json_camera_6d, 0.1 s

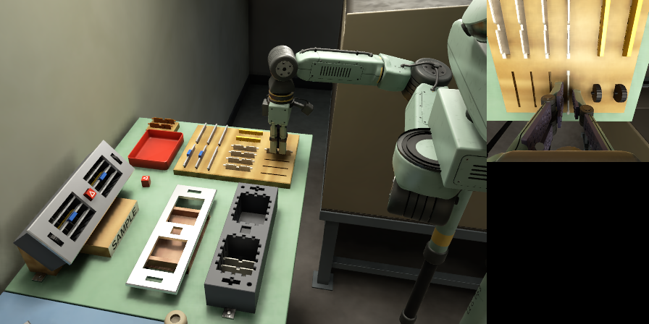R 99 -47 1175, 1 80 60, 21 -59 78, 14. Base. Camera 706, -2 -80 -61
{"arm": {"position": [0.099, -0.047, 1.175], "rotation": [-0.978, -0.117, 0.174, 0.210, -0.591, 0.779], "gripper": 0.014}, "base": [0.000, 0.000, 0.000]}

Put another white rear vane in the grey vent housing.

{"arm": {"position": [0.099, -0.044, 1.178], "rotation": [-0.978, -0.117, 0.175, 0.210, -0.592, 0.778], "gripper": 0.014}, "base": [0.000, 0.000, 0.000]}
